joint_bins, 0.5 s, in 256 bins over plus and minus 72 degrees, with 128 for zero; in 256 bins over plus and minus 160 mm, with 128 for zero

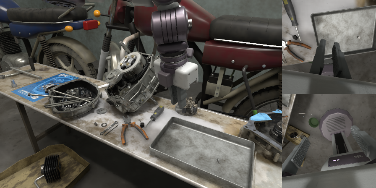R joints 139 4 -85 115 -72 47 -149, 306 43 493, 0 0 -100, 0 -100 0, 104. L joints 61 60 -67 92 -77 -24 -44, 520 411 131, 23 6 -97, 35 -94 2, 18. Torso joints 528. Camera 288 14 406, 25 85 -47, 96 -29 0

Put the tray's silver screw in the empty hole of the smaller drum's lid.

128 128 128 128 128 128 128 255 148 89 92 80 134 152 181 43 128
